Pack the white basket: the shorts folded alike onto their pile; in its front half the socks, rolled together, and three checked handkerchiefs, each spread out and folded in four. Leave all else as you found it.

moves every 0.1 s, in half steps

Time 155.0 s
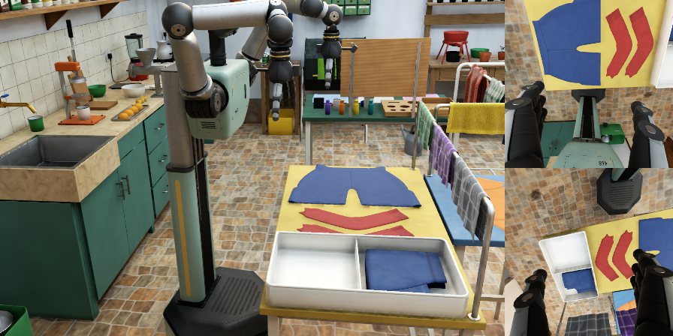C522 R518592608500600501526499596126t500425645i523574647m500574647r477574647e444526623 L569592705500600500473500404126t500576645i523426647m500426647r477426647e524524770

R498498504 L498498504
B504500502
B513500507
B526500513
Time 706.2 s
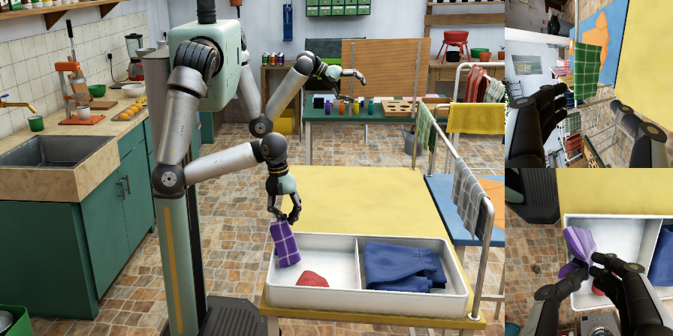C522 R520670581514599499599486495000t500490644i523513647m500507647r477513646e434632573 L599608729585550485451587509066t500542645i523460647m500459647r477459647e502638714

R500522500502492512500
R506524498502494512500
R513524497499496511500
R517522499500496513500
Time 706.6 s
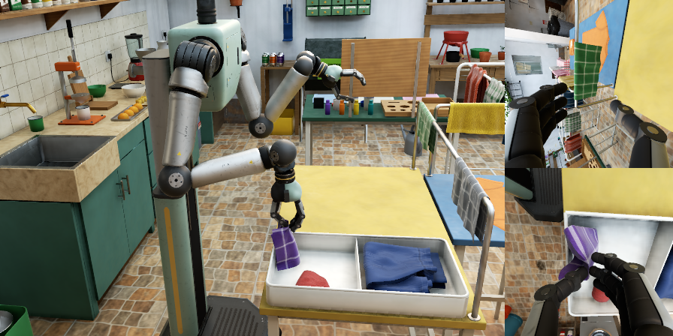C522 R522676580504600499600496499000t500490644i523513647m500507647r477513646e439633574 L599608729585550485451587509066t500542645i523460647m500459647r477459647e502638714

R520516497502498512500
R523510497499500508500e534510511
R523506497499502506500e527514524
R523504497501502504500e525516531
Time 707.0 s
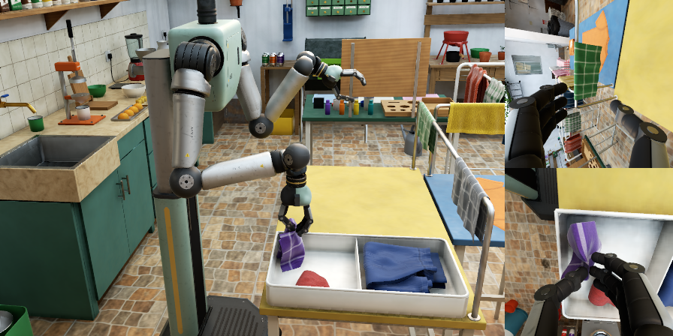C522 R527679579498600500600502499000t500490644i523513647m500507647r477513646e446636577 L599608729585550485451586509066t500542645i523460647m500459647r477459647e502638714

R526502497501502504500e528516532
R529502497498502504500e531514529
R527504496498502504500e531510526
R526506494501504504500e532506521
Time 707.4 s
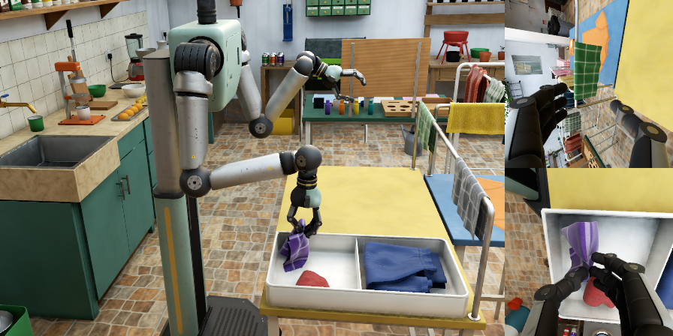C522 R534680578494600500600506497000t500490644i523513647m500507647r477513646e452638583 L599608729585550485451586509066t500542645i523460647m500459647r477459647e502638714

R526506494e534506517
R523508497500502503500e530504509
R522508498500504503500
R522510498500504503500
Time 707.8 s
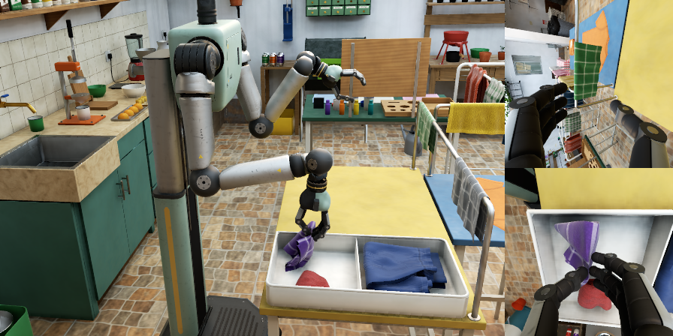C522 R539682577491600501599509495000t500490644i523513647m500507647r477513646e459639585 L599608729585550485451587509066t500542645i523460647m500459647r477459647e502638714

R522514495500504503500
R522516495500504503500
R520518497501504504500
R520518497500504503500
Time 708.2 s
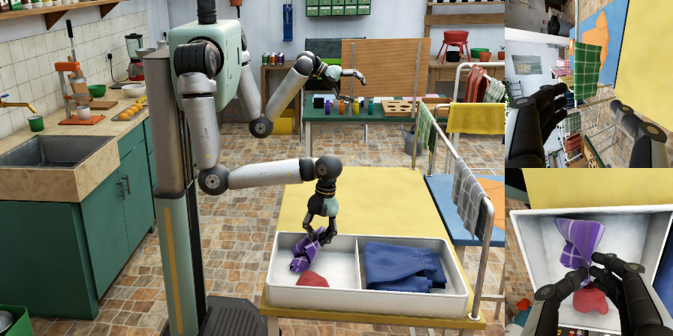C522 R544686576488599501599512492000t500490644i523513647m500507647r477513646e465639587 L599608729585550485451587509066t500542645i523460647m500459647r477459647e502638714

R519518498500504503500
R510510500
hold
hold
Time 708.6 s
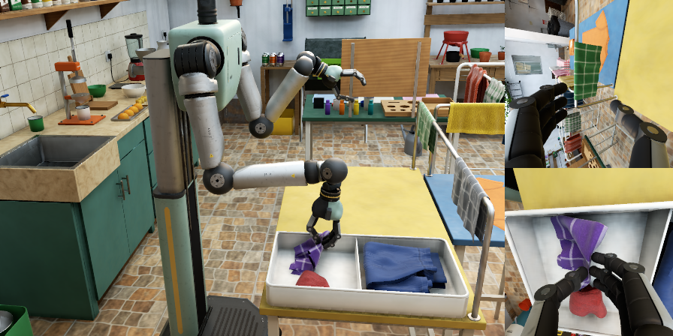C522 R547688576487599501599513490000t500490644i523513647m500507647r477513646e469639588 L599608729585550485451586509066t500542645i523460647m500459647r477459647e502638714

hold
hold
hold
R500498500
hold
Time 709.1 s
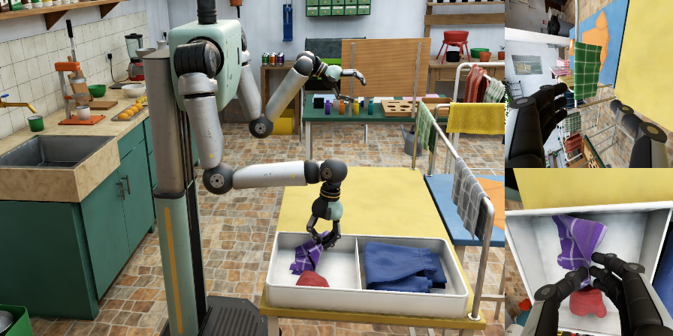C522 R547688576487599501599513490000t500490644i523513647m500507647r477513646e469639588 L599608729585550485451587509066t500542645i523460647m500459647r477459647e502638714

hold
hold
R506504498500502500500
R513512494
R516514495498502501500
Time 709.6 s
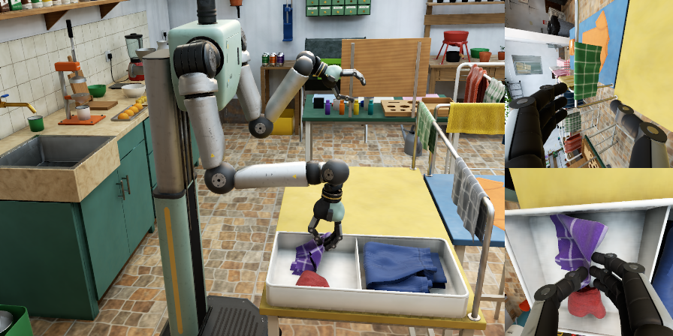C522 R548689575487599501599513489000t500490644i523513647m500507647r477513646e471639589 L599608729585550485451587509066t500542645i523460647m500459647r477459647e502638714

R515514496498502501500
R515514496500502500500
R513516494500502500500
R512516496500502500500
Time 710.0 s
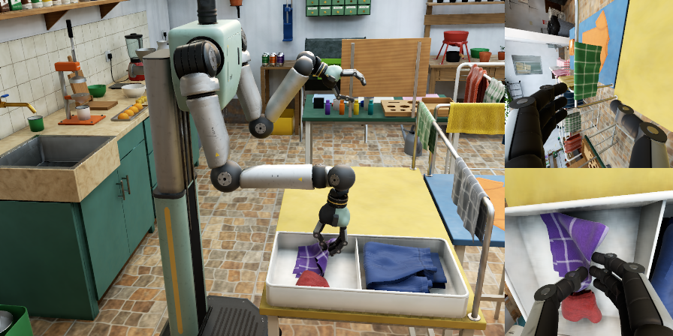C522 R552693574486599501598514488000t500490644i523513647m500507647r477513646e475638591 L599608729585550485451587509066t500542645i523460647m500459647r477459647e502638714

R513516497500504500500
R510516497
R510516497499502498500
R510518497500502497500
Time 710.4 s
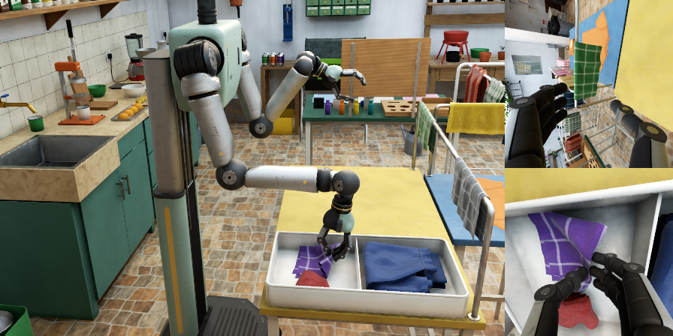C522 R554697573486599502598514486000t500490644i523513647m500507647r477513646e479638594 L599608729585550485451587509066t500542645i523460647m500459647r477459647e502638714

R510518497499504496500
R509518498499504496500
R507520499499502496500
R504520499498502494500
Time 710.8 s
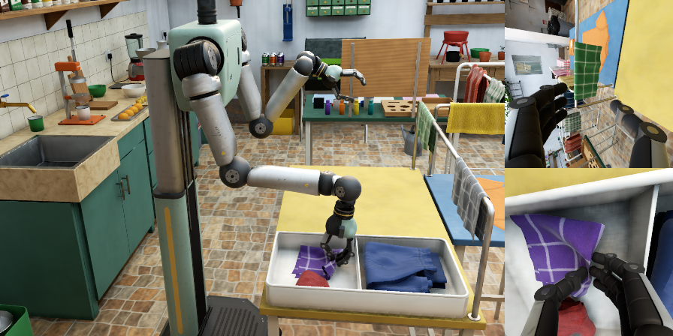C522 R557702573488599502598512483000t500490644i523513647m500507647r477513646e481638597 L599608729585550485451587509066t500542645i523460647m500459647r477459647e502638714

R502518499498502491500
R498512501
hold
hold
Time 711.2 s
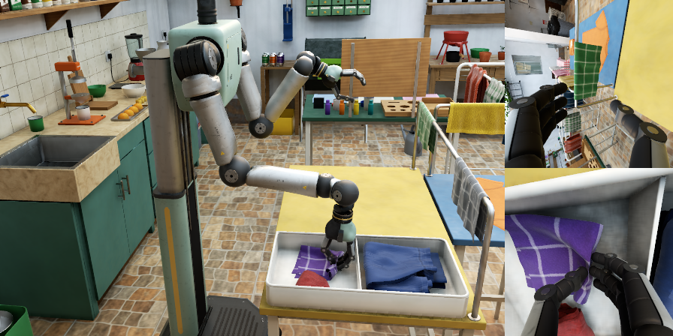C522 R558705573492600501598508483000t500490644i523513647m500507647r477513646e481639600 L599608729585550485451587509066t500542645i523460647m500459647r477459647e502638715

hold
Ri500502500m500502500r500502500
hold
Ri500502500m500502500r500502500
Ri500502499m500502499r500503499
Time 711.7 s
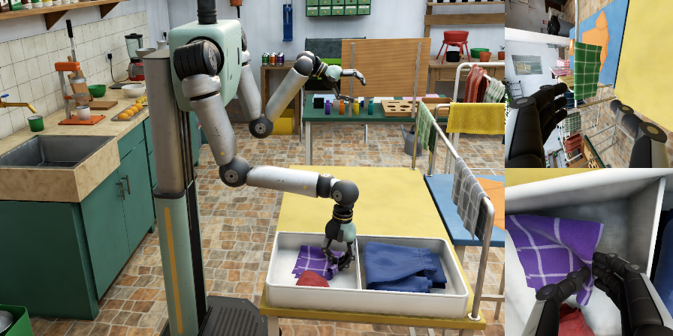C522 R558705573492600501598508483000t500494642i523515647m500511648r477515646e480639600 L599608729585550485451587509066t500542645i523460647m500459647r477459647e502638714

Ri500502500m500502500r500503500
Ri500503500m500502500r500503500
Ri500504500m500502499r500504500
Rm500502499r500504500
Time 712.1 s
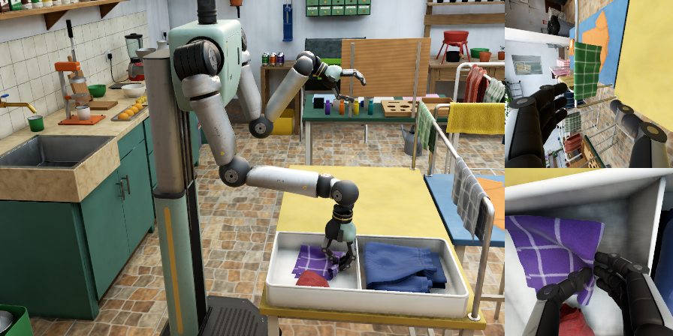C522 R558705573492600501598508483000t500496642i523518646m500514647r477518646e480639600 L599608729585550485451587509066t500542645i523460647m500459647r477459647e502638714

Ri500504500m500502499
Rm500502500
Rm500502500
Rm500502500
Rm500502499
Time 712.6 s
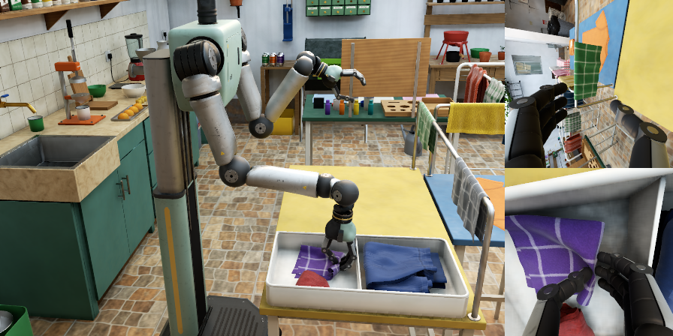C522 R558705573492600501598508483003t500496641i523521646m500517647r477521646e480639600 L599608729585550485451587509066t500542645i523460647m500459647r477459647e502638714

R498490501500500497500m500503500
R498482501499500496500m500503500
R497478500498500494500m500504500
R497478500499500493500
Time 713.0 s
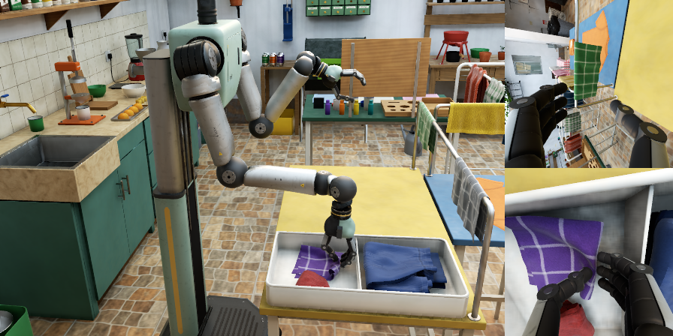C522 R558701573496600501598504482006t500496641i523521646m500520646r477521646e478639600 L599608729585550485451587509066t500542645i523460647m500459647r477459647e502638714

R497478500501500494500m500502500
R498482501499500496500
hold
R497498500500500500500
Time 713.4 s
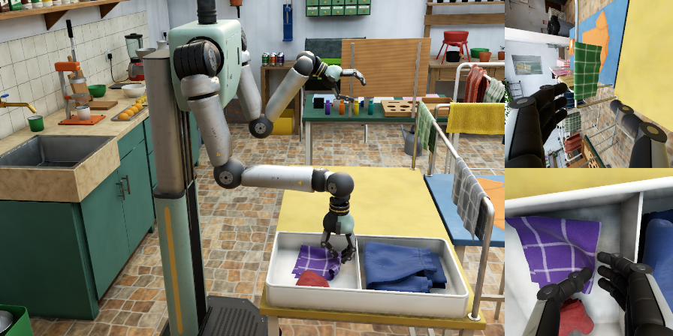C522 R558699573498600500598502482007t500496641i523521646m500521646r477521646e476640599 L599608729585550485451587509066t500542645i523460647m500459647r477459647e502638714

R497498500
hold
R496496501
R490486500
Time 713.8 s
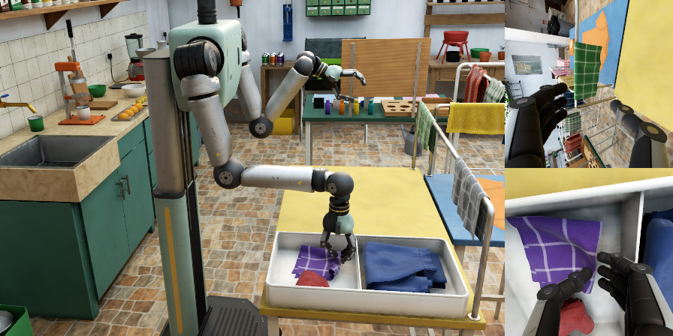C522 R557698573498600501598502482007t500496641i523521646m500521646r477521646e476640599 L599608729585550485451587509066t500542645i523460647m500459647r477459647e502638714

R483474498499500498500
R480472498
R478478498500500497500
R478486495
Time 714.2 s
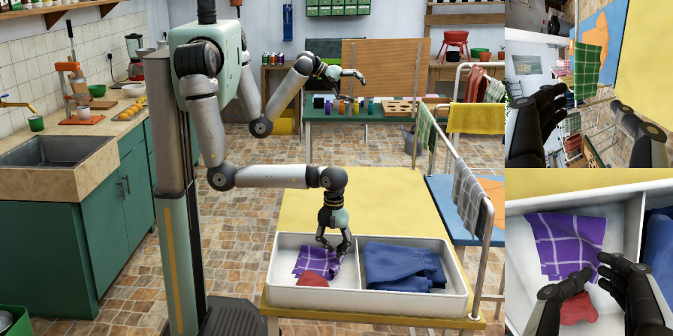C522 R553693572500600500598500482007t500496641i523521646m500521646r477521646e471640597 L599608729585550485451587509066t500542645i523460647m500459647r477459647e502638714

R477492493
R474498493
R468502489
R467502488
